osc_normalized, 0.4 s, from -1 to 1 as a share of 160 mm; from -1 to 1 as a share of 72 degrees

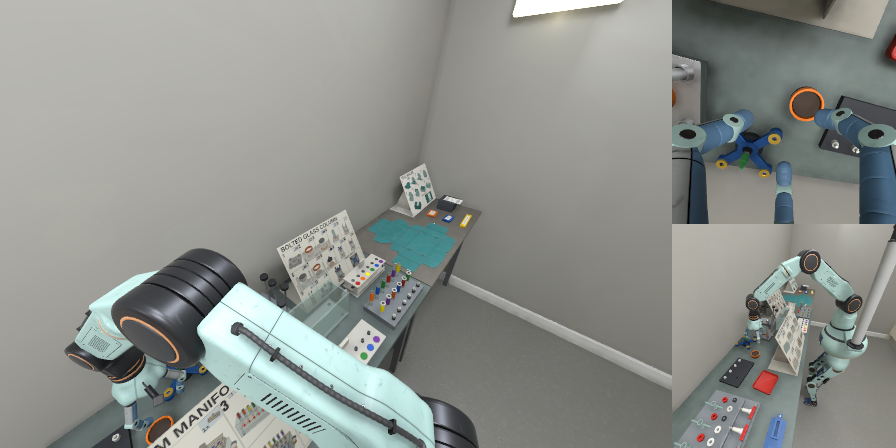R 524 258 131, 0 -1 -100, 31 95 -1, 69, tips 0 -42 147, 37 21 147, -37 21 146. Base. Camera 30 143 804, 57 -63 -53, -74 -67 0

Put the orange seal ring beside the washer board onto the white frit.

[-0.024, 0.204, -0.303, 0.000, 0.000, 0.082, 0.03, 0.000, 0.000, 0.000, 0.000, 0.000, 0.000, 0.000, 0.000, 0.000, 0.000, 0.000, 0.000]
